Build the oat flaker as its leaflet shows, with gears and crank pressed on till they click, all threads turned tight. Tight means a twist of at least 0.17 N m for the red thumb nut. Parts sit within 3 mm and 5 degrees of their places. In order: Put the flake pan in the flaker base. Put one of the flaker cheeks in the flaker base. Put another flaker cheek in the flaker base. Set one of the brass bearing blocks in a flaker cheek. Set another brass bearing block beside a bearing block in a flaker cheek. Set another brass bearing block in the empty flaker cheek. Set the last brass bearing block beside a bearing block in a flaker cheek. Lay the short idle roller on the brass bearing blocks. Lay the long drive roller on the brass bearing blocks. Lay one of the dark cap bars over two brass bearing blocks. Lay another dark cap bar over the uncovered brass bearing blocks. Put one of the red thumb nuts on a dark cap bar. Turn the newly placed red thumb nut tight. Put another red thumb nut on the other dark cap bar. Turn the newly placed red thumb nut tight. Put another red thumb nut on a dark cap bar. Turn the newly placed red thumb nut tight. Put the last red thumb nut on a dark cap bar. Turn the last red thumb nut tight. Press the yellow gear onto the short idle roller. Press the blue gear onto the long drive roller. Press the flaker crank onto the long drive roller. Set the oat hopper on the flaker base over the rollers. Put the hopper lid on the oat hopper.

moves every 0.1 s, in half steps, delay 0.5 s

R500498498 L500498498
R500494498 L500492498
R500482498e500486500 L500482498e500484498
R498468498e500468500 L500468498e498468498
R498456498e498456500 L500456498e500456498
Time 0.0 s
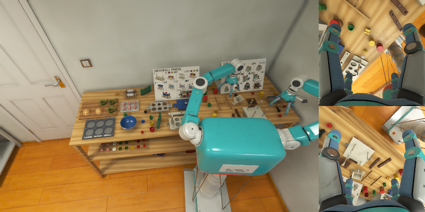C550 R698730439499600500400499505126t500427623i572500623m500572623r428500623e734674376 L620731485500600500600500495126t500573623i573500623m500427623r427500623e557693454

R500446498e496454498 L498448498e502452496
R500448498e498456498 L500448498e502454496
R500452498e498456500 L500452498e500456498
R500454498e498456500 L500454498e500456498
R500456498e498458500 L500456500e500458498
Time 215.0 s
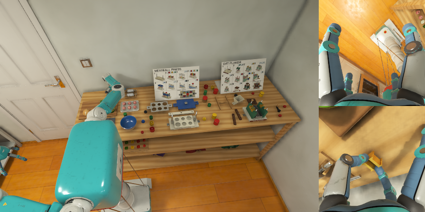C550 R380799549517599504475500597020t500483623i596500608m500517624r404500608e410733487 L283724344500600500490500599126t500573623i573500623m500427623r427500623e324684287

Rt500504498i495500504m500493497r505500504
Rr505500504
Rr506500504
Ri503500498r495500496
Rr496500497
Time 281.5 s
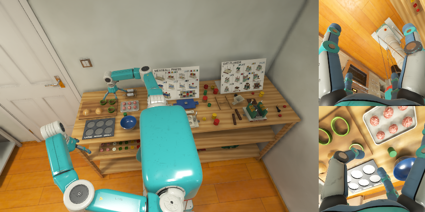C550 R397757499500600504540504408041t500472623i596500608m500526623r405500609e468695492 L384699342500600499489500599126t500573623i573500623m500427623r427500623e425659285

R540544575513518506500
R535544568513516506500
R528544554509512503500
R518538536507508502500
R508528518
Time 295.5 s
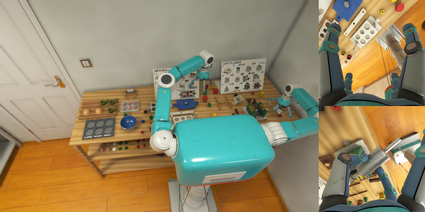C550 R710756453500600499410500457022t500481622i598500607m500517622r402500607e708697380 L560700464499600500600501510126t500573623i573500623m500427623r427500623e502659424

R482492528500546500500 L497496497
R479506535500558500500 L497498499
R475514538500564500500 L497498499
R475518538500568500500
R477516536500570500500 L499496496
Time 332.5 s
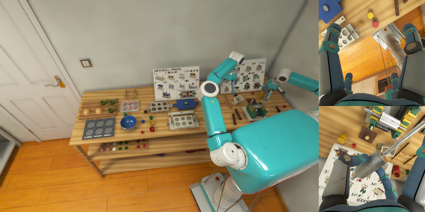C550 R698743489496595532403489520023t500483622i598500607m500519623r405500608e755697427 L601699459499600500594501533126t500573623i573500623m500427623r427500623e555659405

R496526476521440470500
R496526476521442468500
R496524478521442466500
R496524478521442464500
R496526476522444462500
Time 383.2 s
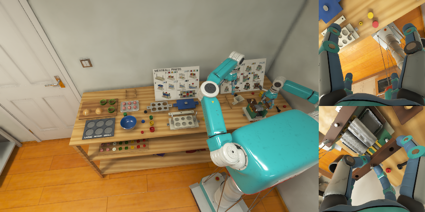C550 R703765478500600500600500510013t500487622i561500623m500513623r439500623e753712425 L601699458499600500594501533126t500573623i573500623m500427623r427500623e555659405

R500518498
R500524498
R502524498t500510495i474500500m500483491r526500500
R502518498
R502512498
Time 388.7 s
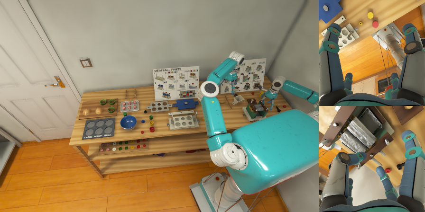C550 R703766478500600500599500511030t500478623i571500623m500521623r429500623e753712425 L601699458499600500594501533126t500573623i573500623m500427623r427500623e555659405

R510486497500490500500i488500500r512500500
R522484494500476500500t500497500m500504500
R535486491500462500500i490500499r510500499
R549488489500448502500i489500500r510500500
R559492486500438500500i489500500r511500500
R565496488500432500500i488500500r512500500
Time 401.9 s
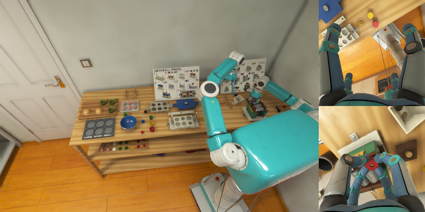C550 R680771487498600500595501531017t500485622i515500623m500515622r484500622e729729434 L601699459499600500594500533126t500573623i573500623m500427623r427500623e555659405

Rm498471481r529499480
Rt500516491i477499486m498477486r523499486
Rt500505497i491500496m499492496r509500496
R502500496500496500500t500499500i501500500m500501500r499500500
R502500496500482500500t500498500i502500500m500502500r498500500
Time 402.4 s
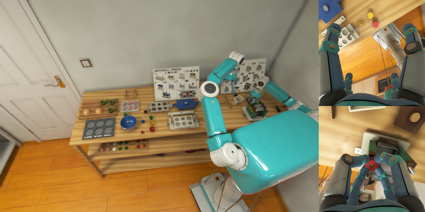C550 R680771488498600500591501458017t500485622i515500622m500515622r484500622e727733433 L601699459499600500594501533126t500573623i573500623m500427623r427500623e555659405

R502500496500464500500t500497500i503500500m500503500r497500500
R502500496500430500500t500496500i503500500m500504500r496500500
R500498498500398502500t500495500i505500500m500504500r495500500
R500496498500384502500t500495500i505500499m500504500
R500496500500384502500t500498500i504500499e517468510
R502494500500384502500i502500500
R502496500500382502500
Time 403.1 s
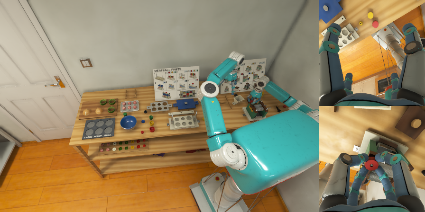C550 R680772487499600500597501477024t500481623i518500623m500518623r482500623e728732433 L601699459499600500594501533126t500573623i573500623m500427623r427500623e555659405

R500496498502382502500
R500496498502384502500
R502496498500384500500
R500496500500382500500
R500496500500382502500
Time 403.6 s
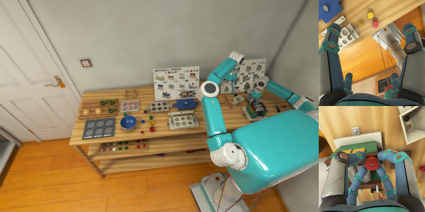C550 R681772487498600499567502575032t500477623i523500622m500522623r477500623e732725436 L601699459499600500594501533126t500573623i573500623m500427623r427500623e555659405

R500494498500384502500
R500494498502384502500
R500496498502382502500
R500498500500382500500
R500498500500384500500
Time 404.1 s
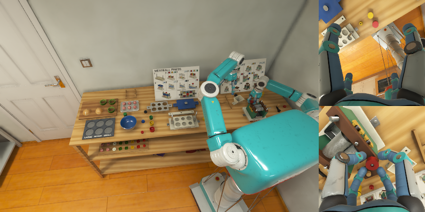C550 R680772487499600499463500593032t500477623i523500623m500523623r477500623e734719438 L601699459499600500594501533126t500573623i573500623m500427623r427500623e555659405

R502496498500384500500
R502496498500382502500
R500498498500382502500
R500498498502384502500
R500496500502384502500
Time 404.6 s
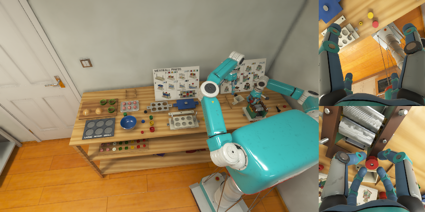C550 R680771487498600499400499509032t500477623i523500623m500523623r477500623e735715439 L601699458499600500594501533126t500573623i573500623m500427623r427500623e555659405

R502496498502382500500
R502496498500382500500
R500496498500382500500
R500496500502384502500
R500498498500392502500
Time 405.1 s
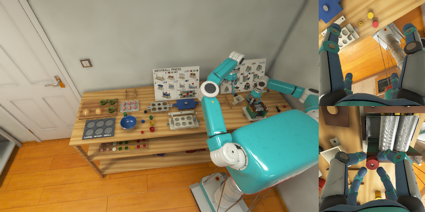C550 R680771487498600499447498416032t500477623i523500623m500523623r477500623e736711440 L601699459499600500594501533126t500573623i573500623m500427623r427500623e555659405

R500498498500432500500
R500498498500474500500
hold
hold
Rt500503500i497500500m500497500r503500500
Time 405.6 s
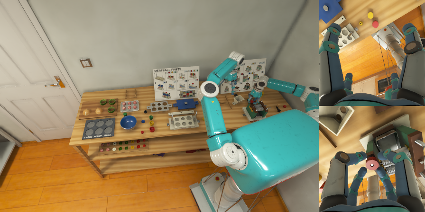C550 R680771487498600499551500414032t500477623i523500623m500523623r477500623e736708441 L601699459499600500594501533126t500573623i573500623m500427623r427500623e555659405

R502496498500502500500t500504500i496500500m500496500r504500500
Ri496500500
R500498498502504500500t500504500i496500500m500496500r504500500
R500498498502512500500t500504500i496500500m500496500r504500500
R502496498500526500500t500504500i496500500m500501500r504500500
R502496500500562500500t500499500i495500500r499500500
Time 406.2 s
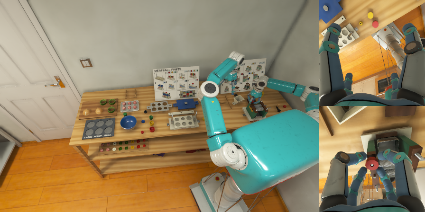C550 R680771487498600499567500426030t500479623i522500623m500522623r478500623e736707441 L601699458499600500594501533126t500573623i573500623m500427623r427500623e555659405

R500498500500594500500t500501499i499500499m500498499r502500499
R500498498498608500500t500509496i488500494m500486494r514500494e498504500
R500498496498612500500t500517491i477500486m500474486r525500486
R500496498500612498500t500518490i474500484m500473484r527500484
R500496498500612498500t500513493i479500488m500478488r521500488
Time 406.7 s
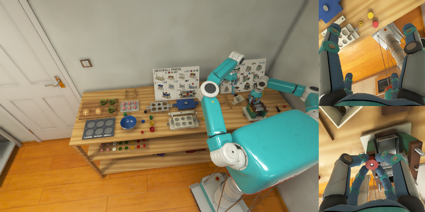C550 R680771487498600500554500416023t500483623i518500623m500519623r482500624e736707441 L601699458499600500594501533126t500573623i573500623m500427623r427500623e555659405

R500496498500612500500
R500496498500612500500t500514492i478500487m500478487r521500487
R500496498500612500500t500515491i477500485m500476486r523500486
R500496498500612500500t500516491i476500485m500476485r524500485
R500496498500612498500t500517490i475500484m500474484r525500484
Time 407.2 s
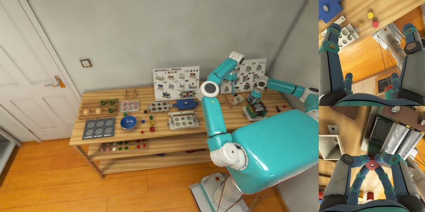C550 R680771487499600499457499410018t500486622i515500622m500516622r484500622e736709441 L601699459499600500594501533126t500573623i573500623m500427623r427500623e555659405

R498496500498612498500t500519488i472500481m500472481r528500481
R498496500498612500500i472500480m500471481
R500498500500612500500
R500498500500612500500
R500498500500612498500e496512496
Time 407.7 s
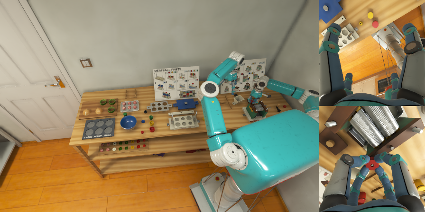C550 R681771487498600500400498493018t500486622i515500622m500517622r484500622e736713439 L601699458499600500594501533126t500573623i573500623m500427623r427500623e555659405

R500498500500612498500
R500498500500614500500
R500498500500614500500
R500498500500612498500
R502498500500612498500
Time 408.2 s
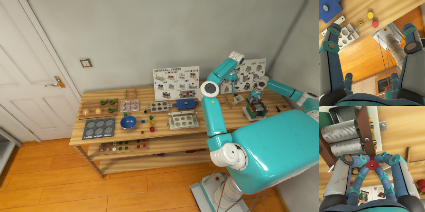C550 R680772487498600499445500583017t500486622i515500622m500516622r485500622e735718438 L601699458499600500594501533126t500573623i573500623m500427623r427500623e555659405

R502498500500612500500
R502498500500612500500e491518495
R502498500498612498500
R502498498498612498500
R502498498500612498500
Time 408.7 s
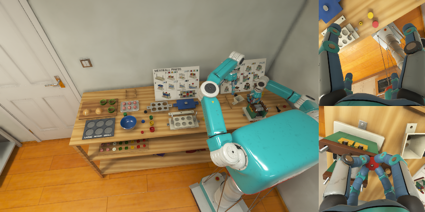C550 R680771487499600499545501589017t500486622i515500622m500516622r485500622e733722437 L601699458499600500594501533126t500573623i573500623m500427623r427500623e555659405

R502498498500612498500
R504498496500604498500
R504498496500566500500
hold
hold
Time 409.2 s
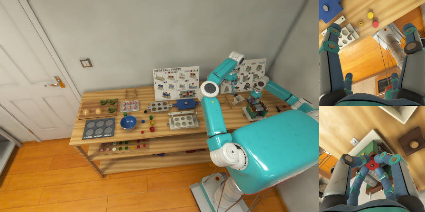C550 R680771487498600499600502505017t500486622i515500622m500516622r485500622e730728435 L601699459499600500594501533126t500573623i573500623m500427623r427500623e555659405

R502498496
Rt500515491i478500487m501478487r522500487
Rt500505498i492500497m500492497r508500497
R502498496500496500500t500499500i501500500m500501500r499500500
R502498496500482500500t500498500i502500500m500502500r498500500
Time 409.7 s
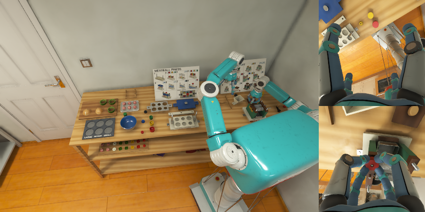C550 R680771488498600500584502446017t500486622i515500622m500516622r485500622e726734433 L601699459499600500594501533126t500573623i573500623m500427623r427500623e555659405

R502498496500462500500t500497500i503500500m500503500r497500500e511486507
R502498498500430500500t500496500i503500500m500504500r496500500
R500498498500402500500t500495500i505500500m500504500r495500500
R500496498500390502500t500495500m500504500
R500496498500388502500r497500500
R502496500502388502500m500502501
R500496500500388502500
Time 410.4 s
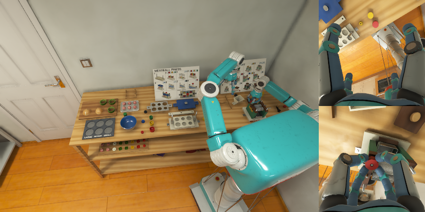C550 R680771487498600499593501465024t500482623i518500623m500519622r482500623e727732433 L601699459499600500594501533126t500573623i573500623m500427623r427500623e555659405

R500496498500390502500
R500496498500390502500
R500498498500388502500
R502498500502388502500
R500496500502388502500
